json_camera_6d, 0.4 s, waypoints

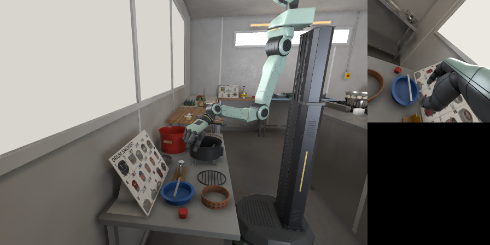R 40 139 973, -29 95 10, -63 -11 -77, 27, tips 20 23 149, 20 85 150, 8 53 90, -13 48 80. Base. Camera 597, 0 -97 -25
{"arm": {"position": [0.040, 0.139, 0.973], "rotation": [0.723, 0.288, -0.628, -0.626, -0.113, -0.772], "gripper": 0.027, "thumb": [0.020, 0.023, 0.149], "index": [0.020, 0.085, 0.150], "middle": [0.008, 0.053, 0.090], "ring": [-0.013, 0.048, 0.080]}, "base": [0.000, 0.000, 0.000]}

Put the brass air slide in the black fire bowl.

{"arm": {"position": [0.003, 0.175, 1.017], "rotation": [0.897, 0.369, -0.245, -0.306, 0.117, -0.945], "gripper": 0.002, "thumb": [0.021, 0.044, 0.145], "index": [0.022, 0.065, 0.145], "middle": [0.008, 0.053, 0.086], "ring": [-0.013, 0.048, 0.076]}, "base": [0.000, 0.000, 0.000]}
